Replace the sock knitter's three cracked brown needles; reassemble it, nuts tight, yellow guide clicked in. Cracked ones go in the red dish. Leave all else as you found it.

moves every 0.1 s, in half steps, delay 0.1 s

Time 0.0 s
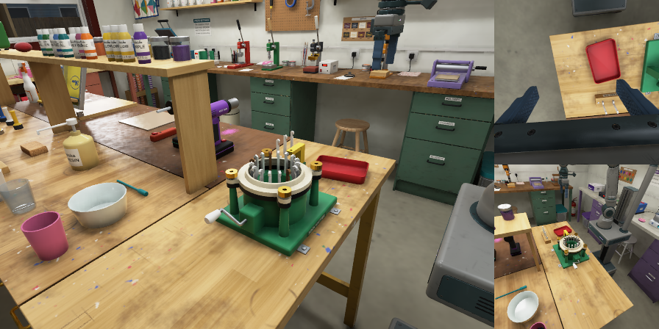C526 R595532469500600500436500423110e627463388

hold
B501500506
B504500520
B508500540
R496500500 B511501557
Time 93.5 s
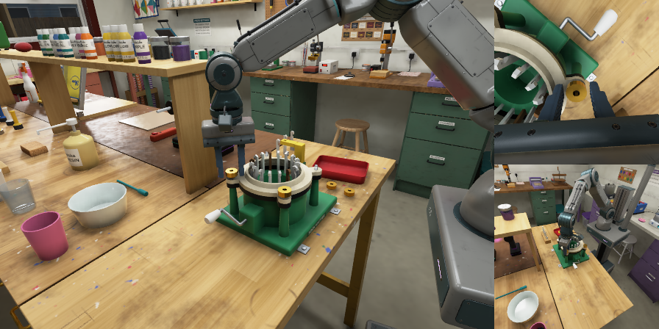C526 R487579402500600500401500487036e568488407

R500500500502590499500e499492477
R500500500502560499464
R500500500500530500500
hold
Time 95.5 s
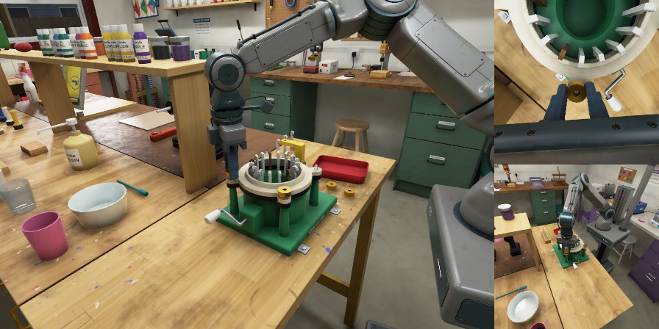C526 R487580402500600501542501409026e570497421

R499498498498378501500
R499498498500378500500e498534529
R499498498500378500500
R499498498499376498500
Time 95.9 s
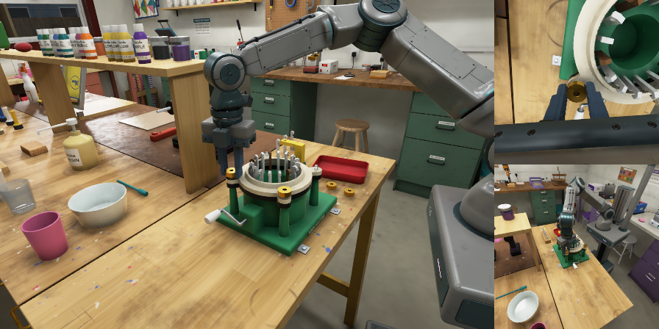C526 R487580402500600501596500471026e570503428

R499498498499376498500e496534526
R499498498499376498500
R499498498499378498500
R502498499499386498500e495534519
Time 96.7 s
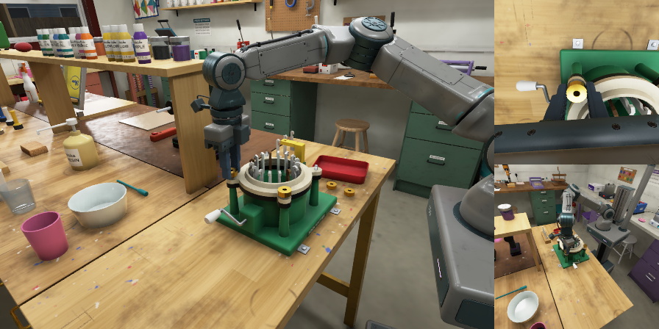C526 R487580402500600501553499585026e568515436

hold
R502498499500500500510
hold
hold
R500500500
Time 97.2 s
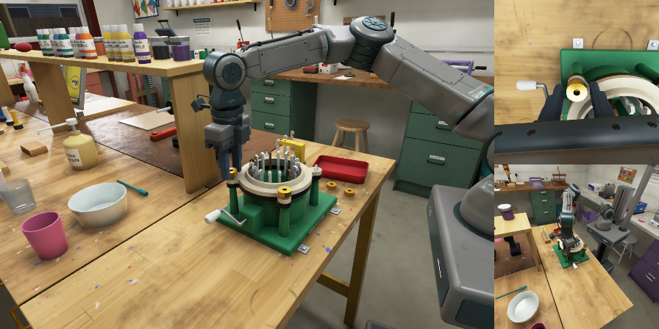C526 R487579402500600501553499585036e568514436

R500502500499526498500
R500500500500570500500
R500500500500604500500e504474483
R500500500500616500500
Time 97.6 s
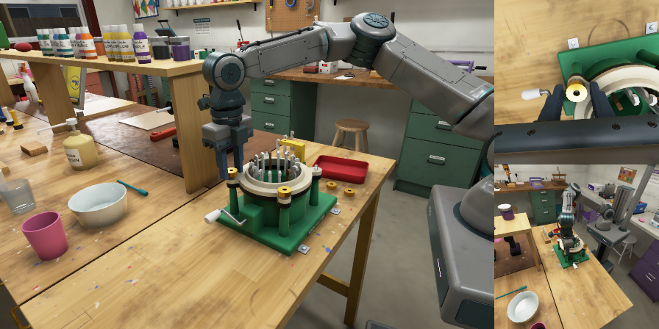C526 R487579402500600501576499565036e569513435

R500500500500618500500
R499498498500618500500e503468477
R501498497500618500500
R501500502500620500500e501472478
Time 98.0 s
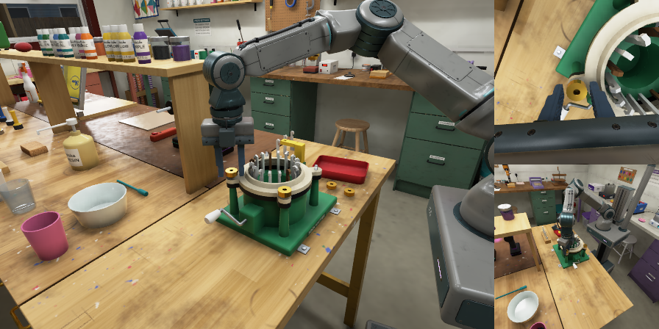C526 R487579402500600501600500499036e569506430

R500500500500620500500
R500500500500618500500
R500500500500618500500e502472471
R500500500500618500500
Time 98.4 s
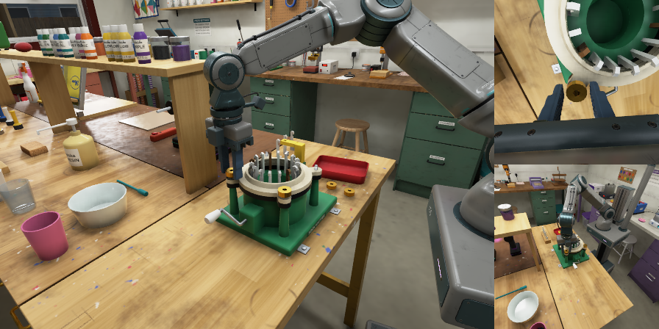C526 R487579402500600501559500419036e569500425

R500500500500618500500
R500498500500618500500e499474468
R500498500500620500500
R503500501500620500500
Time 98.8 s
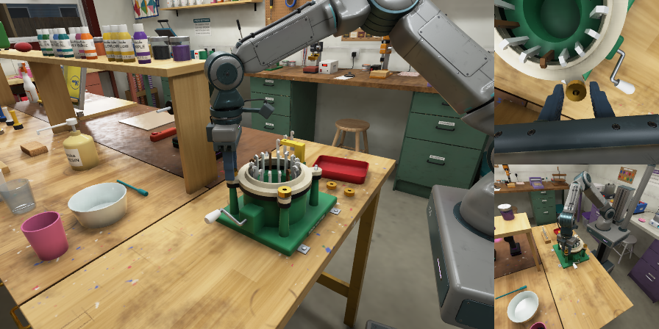C526 R487579402500600500481500402036e569495418

R500500500500618500500e499480468
R499500498500618500500
R500500500500618500500
R500500500500618500500e498484466
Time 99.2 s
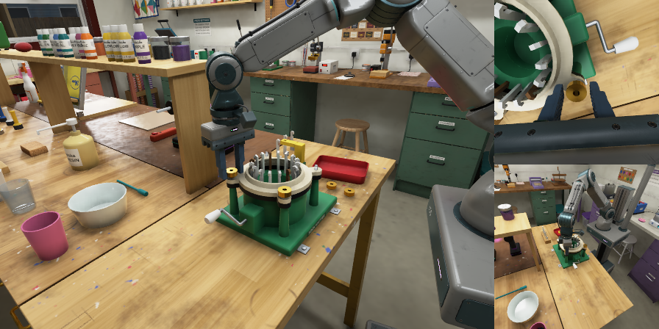C526 R487579402500600500414500448036e569490411

R500498500500618500500
R501500502500618500500
R500500500502604499500e497490473
R502500499502576499500
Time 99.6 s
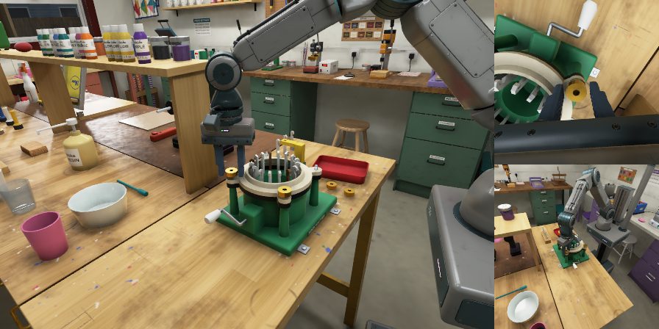C526 R487579402500600500404500527036e568487404

R500500500500546500464
hold
hold
hold
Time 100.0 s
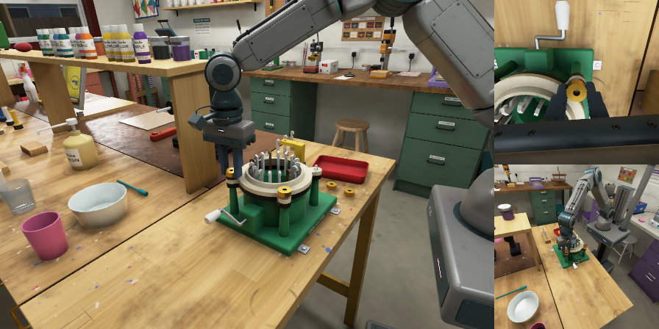C526 R487579402500600501415500553026e568487402

R500500500500474500500
R500500500500430500500
R500500500500394500500
R500500500500380500500e506514539
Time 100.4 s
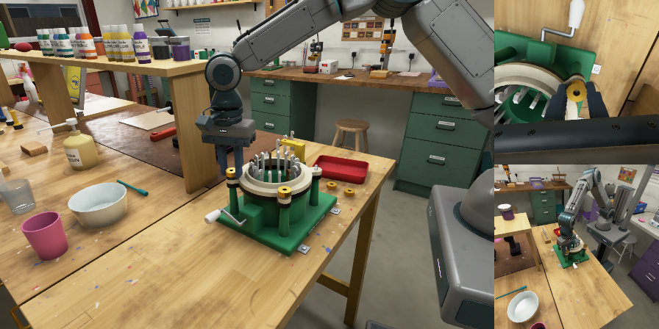C526 R487579402500600501403500525026e568487403

R500500500500378500500
R500498500498378501500
R500498500500378500500
R500498500500378500500e502522539
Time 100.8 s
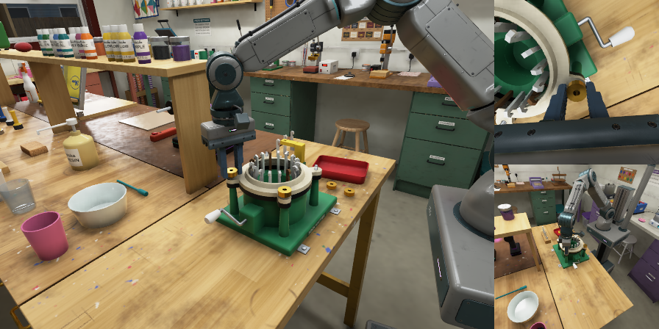C526 R487579402500600501417500444026e569490410

R500498500499378498500
R502498499499378498500
R502498499500378500500
R502498499500378500500e501528537
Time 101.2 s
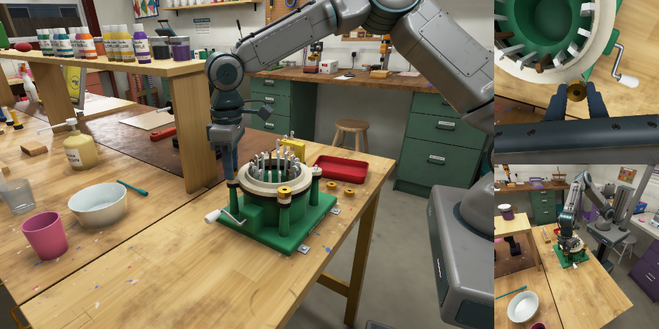C526 R487579402500600501487501401026e569494417

R500498500499378498500
R500498500499378498500
R500498500500378500500e498530531
R500498500500378500500
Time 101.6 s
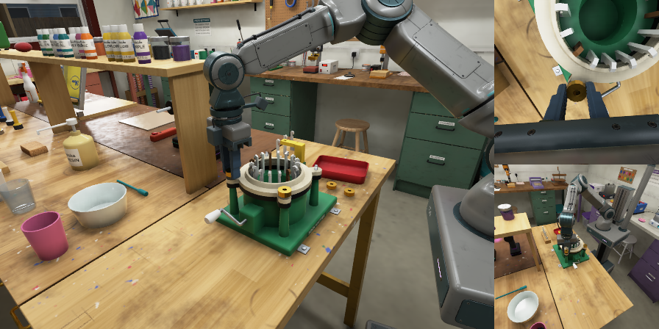C526 R487579402500600501566501425026e570499424

R500498500500378500500
R500498500500378500500e498534529
R500498500500378500500
R500498500499378498500
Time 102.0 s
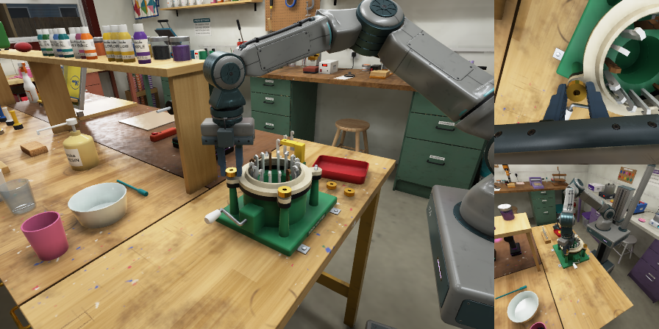C526 R487579402500600501600500501026e569506430

R500498500499378498500e494534522
R500498500500378500500
R500498500500378500500e495534519
R500498500500378500500
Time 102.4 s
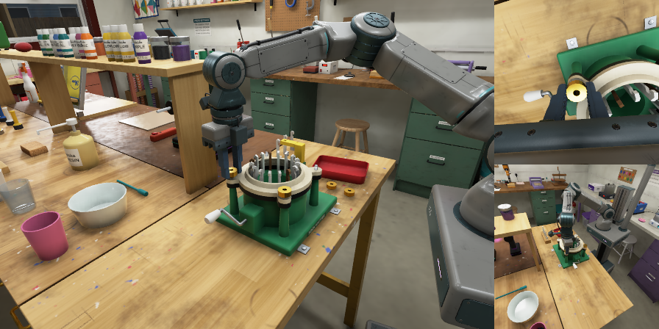C526 R487579402500600501566499575026e569512435

R500498500500402500500
R500498500500448500500
R500498500500484500500
hold
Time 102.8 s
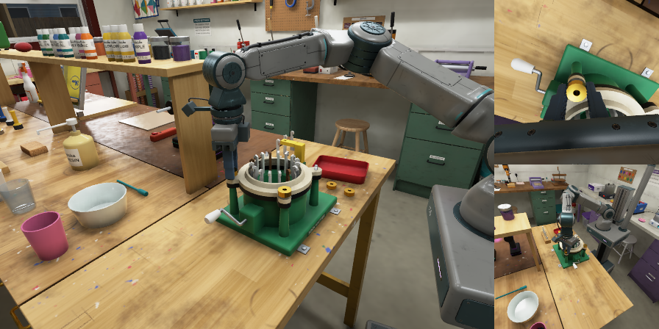C526 R487579402500600501517499599026e568517437

hold
R500498500500500500510
hold
hold
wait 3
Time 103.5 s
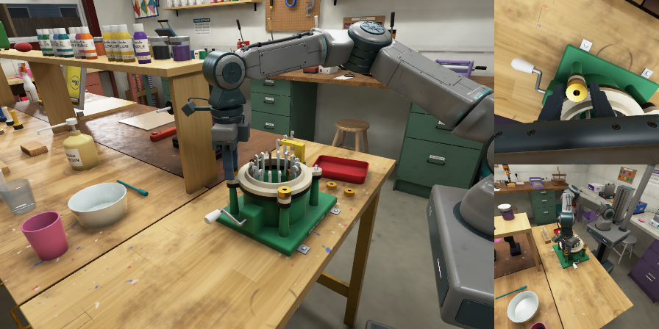C526 R487579402500600501516499599036e568517437

R500502500500508500500
R500502500500550500500e500494496
R500500500500596500500
R500498500500622500500e504472485
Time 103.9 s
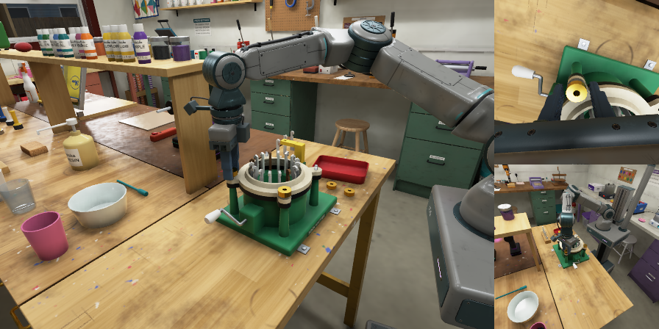C526 R487579402500600501537499593036e568516437

R500498500500626500500
R500500500500628500500
R500500500500628500500e503466477
R501498497500628500500
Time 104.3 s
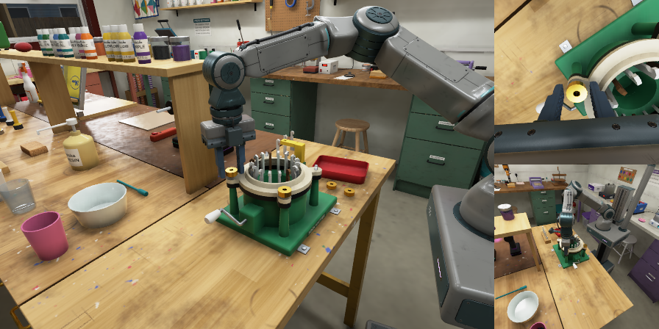C526 R487579402500600501595500530036e569510433

R500500500500628500500e503470477
R500500500500628500500
R500500500500628500500
R500498500500628500500e502468469
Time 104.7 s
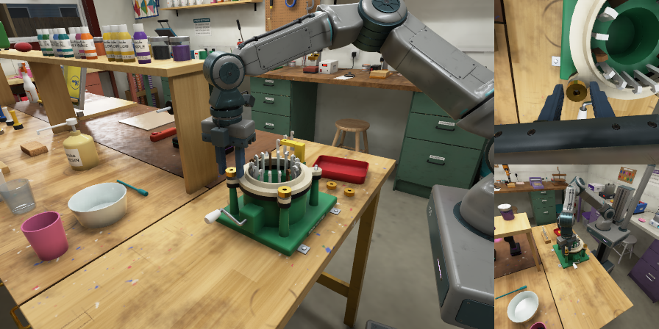C526 R487579402500600501583500445036e569503428

R500498500500626500500
R500500500500626500500
R500500500500628500500e501472467
R502500499500628500500
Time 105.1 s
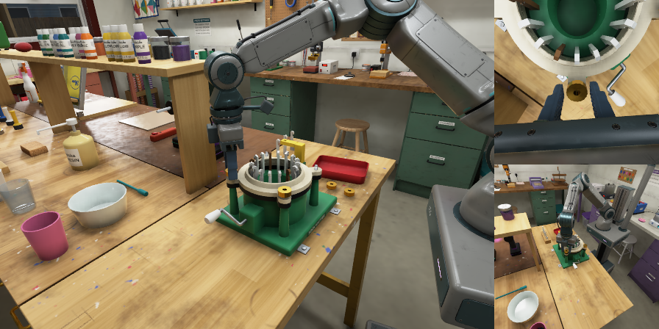C526 R487579402500600501510501401036e570497421

R501500502500628500500
R500500500500628500500e499478463
R499498498500628500500
R500500500500626500500e498482466
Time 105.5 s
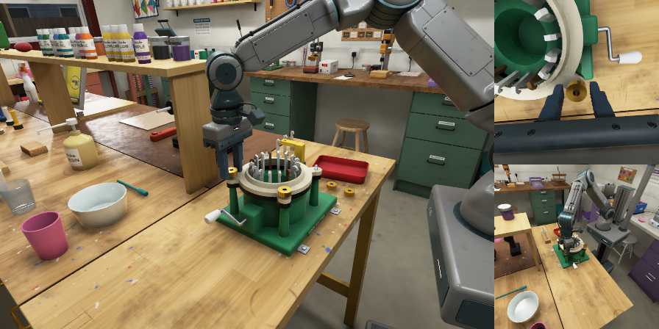C526 R487579402500600500429500430036e569491413

R500500500500626500500
R502500499500628500500e496484467
R500500500500628500500
R501498502500628500500
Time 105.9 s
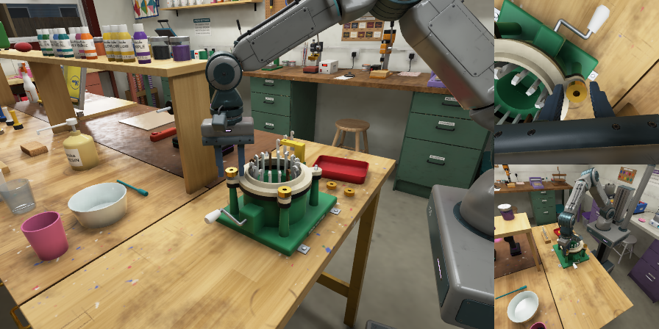C526 R487579402500600500401500511036e568488406

R500500500502622499500e496490467
R500500500502596499500
R500500500500562500464
R500498500500530500500
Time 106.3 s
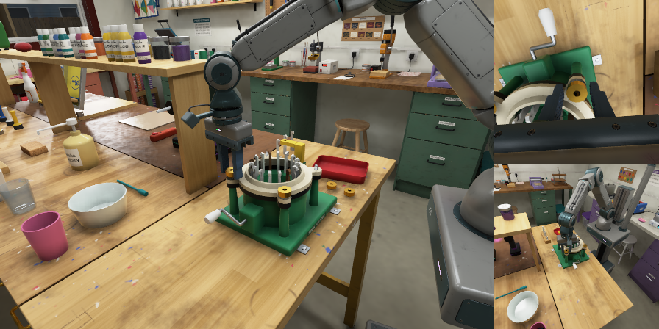C526 R487579402500600501435500576035e567486400

R502500499500510500500
R502500499500502500500
R502500499500492500500
R502498499500452500500
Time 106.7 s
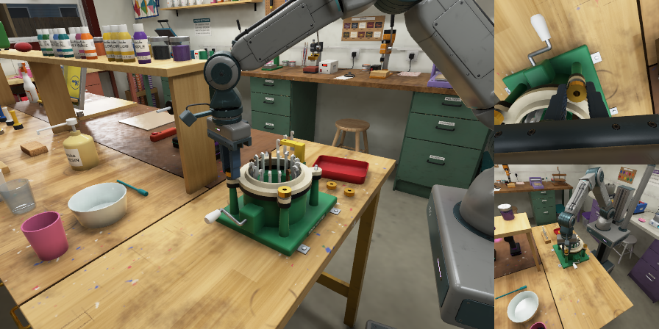C526 R487579402500600500442500581026e567486399

R502498499500408500500
R503498501500384500500e507510536
R501498502500380500500
R501498502500378500500
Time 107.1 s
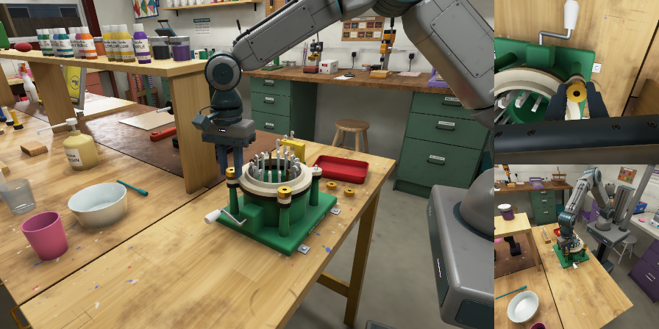C526 R487579402500600501405500532026e568487402

R500498500500378500500
R500496500500378500500e503516538
R500496500500378500500
R500496500500378500500
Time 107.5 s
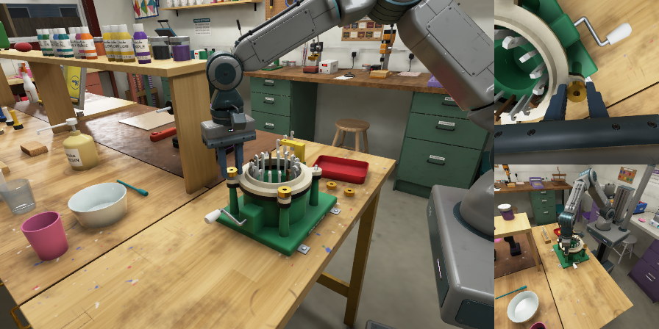C526 R487579402500600501413500450026e569489409

R500496500500378500500e503522536
R500496500499378498500
R500494500499378498500
R500494500500380500500e500526535
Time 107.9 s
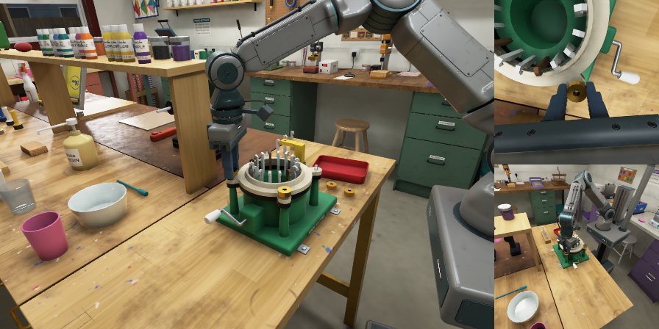C526 R487579402500600501480501402026e570494417

R498494501500380500500
R500494500500378500500
R500494500500378500500e498528531
R499494498500378500500
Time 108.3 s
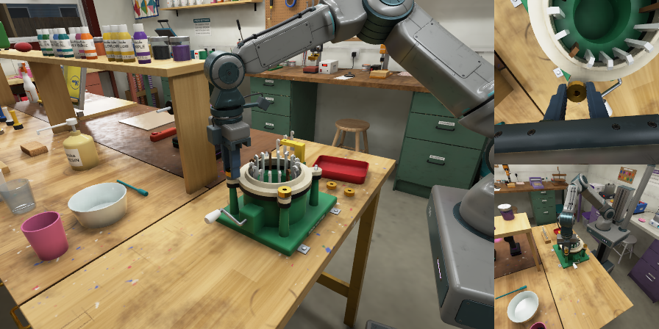C526 R487579402500600501560501420026e570499423

R499492498500378500500
R499492498500378500500e497532528
R499492498500378500500e497534528
R499492498498378501500e495534524
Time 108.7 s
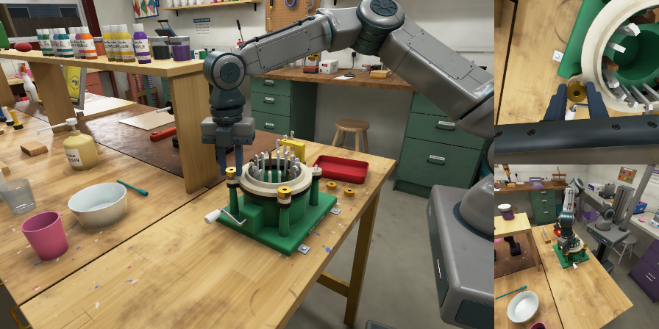C526 R487579402500600501600500492026e569505430

R499492498500378500500e496532521
R499490498500378500500e495530519
R500490500499378498500e495530518
R502490499500378500500e496528515
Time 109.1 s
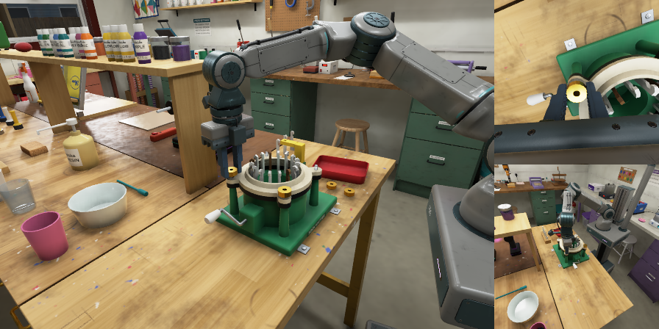C526 R487579402500600501579499562026e569512435

R502490499500386500500e497526512
R502490499500426500500
R502490499500470500500
hold
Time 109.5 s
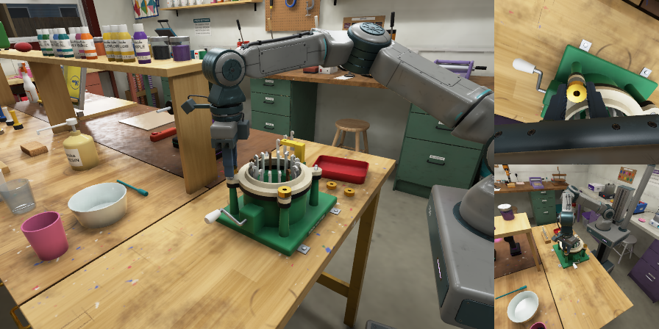C526 R487578402500600501515499599026e568517437

hold
hold
R500484500
R500468496500504500500
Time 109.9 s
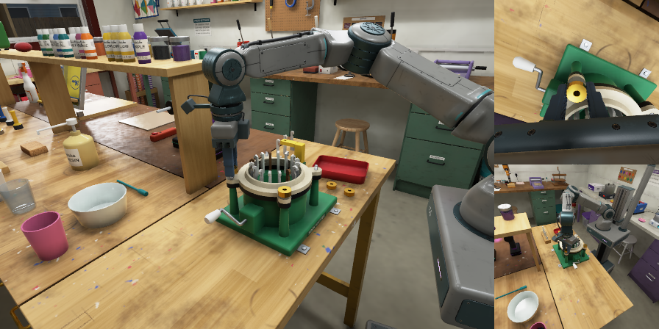C526 R487578402500600501515499599026e568517437

R504462483500522500500
R508472464500546500500
R512498438500576500500e493472475
R515522419500602500500e488472468
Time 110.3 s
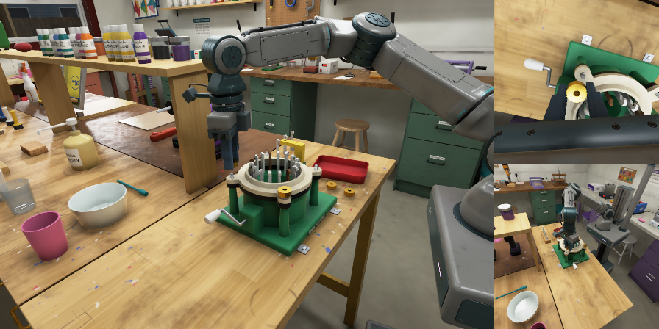C526 R488572398500600501536499593026e568513434

R518538407500616500500e484468459
R520540406500622500500e483464451
R519538404500624500500e482464444
R518538407498624501500e480466439
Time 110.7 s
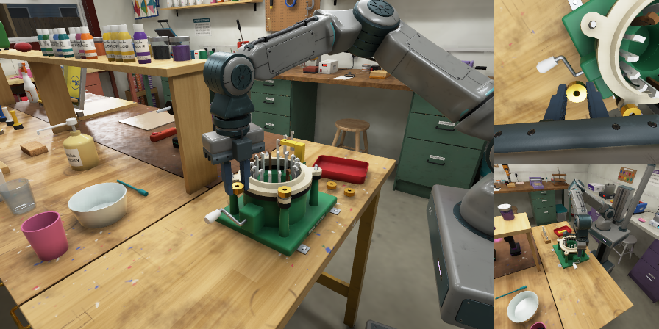C526 R492579379500600501592499539026e565506426

R520538406498624501500e480466434
R520538406500624500500e478468429
R519538404500624500500e477472423
R518542407500622500500e475478419
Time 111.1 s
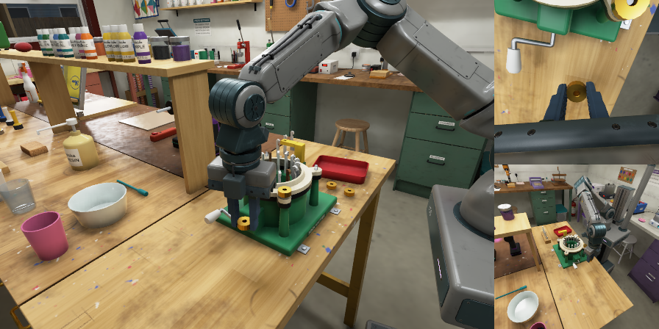C526 R495587360500600501590500455026e561499413

R516552412500614500500e474488422
R516566423500602500500e471500428
R510578448498570501500e467518449
R506580473498536501500e468528472
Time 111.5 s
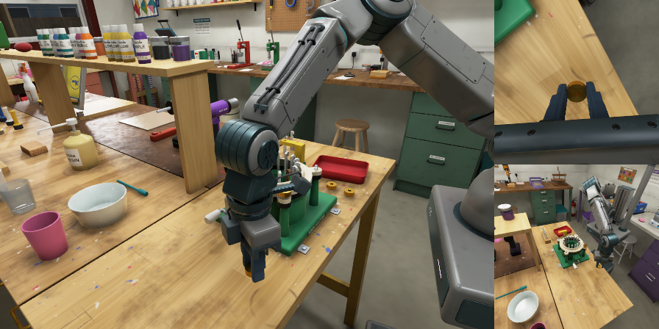C526 R498599343500600501535501406026e555497397

R502564495500512500500e475528489
R502544499
R500520500
hold
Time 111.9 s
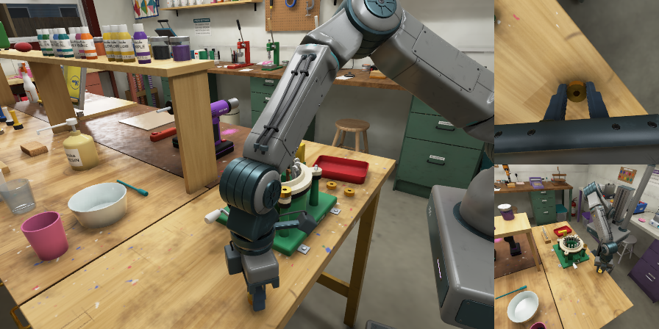C526 R499611341500600501526501403026e550502393

hold
hold
R500500500500500500512
hold
hold
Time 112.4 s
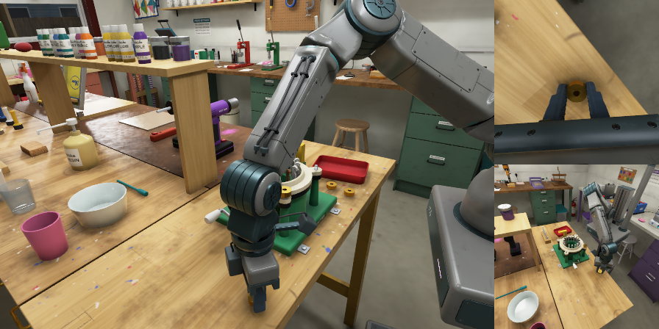C526 R499611341500600501526501403027e550502393

R500500500
R500496500
R501480502
R502458504500506500500
R506438515500532500500
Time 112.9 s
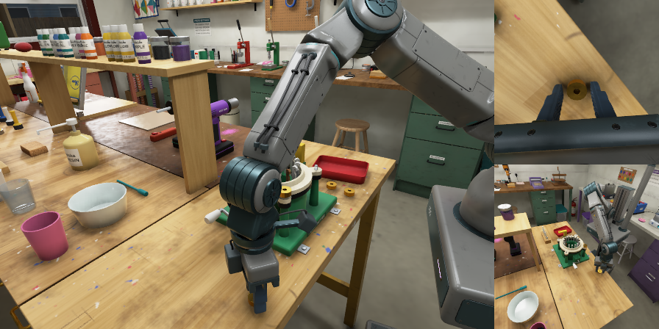C526 R498609341500600501526501403038e550502393

R512428527500562500500
R519432544500592500500e559436500
R524442555500612500500e563436499
R526448559500624500500e564440492
